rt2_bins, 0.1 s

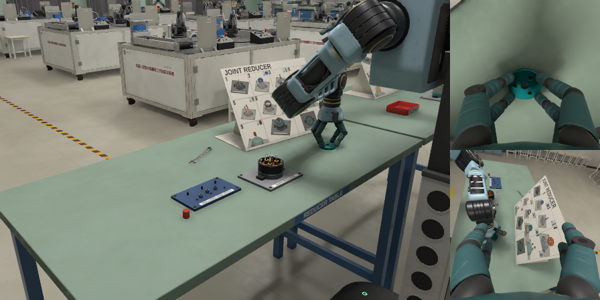R 418 -217 345, 30 76 -57, 95 -22 21, 112, tips 19 -66 131, 19 66 131, -19 66 131, -19 -66 131. L 324 -64 20, 0 0 -100, -58 -82 0, 32, tips 19 24 130, 19 -24 130, -19 -25 130, -19 24 130. Base. Camera -385 1126 525, 67 -64 -37, -70 -72 -1

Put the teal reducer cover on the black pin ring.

0 128 128 128 128 128 128 0 128 128 128 128 128 128 128 128 128 128 128 128 128 129 141 125 121 114 216 128 128 128 128 128 128 128 128 128 128 128 128 128 128 128
